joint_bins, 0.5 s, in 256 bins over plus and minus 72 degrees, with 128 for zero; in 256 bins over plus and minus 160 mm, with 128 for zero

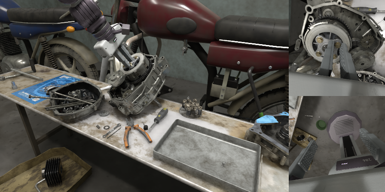R joints 138 4 -84 115 -73 46 -149, 306 43 493, 0 0 -100, 0 -100 0, 104. L joints 36 98 -70 90 -20 2 -146, 427 662 187, 59 10 -80, -63 -56 -54, 15. Torso joints 529. Camera 287 14 406, 25 85 -47, 96 -29 0

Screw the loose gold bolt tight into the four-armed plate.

127 128 128 129 128 127 129 255 146 127 114 127 124 127 218 41 130
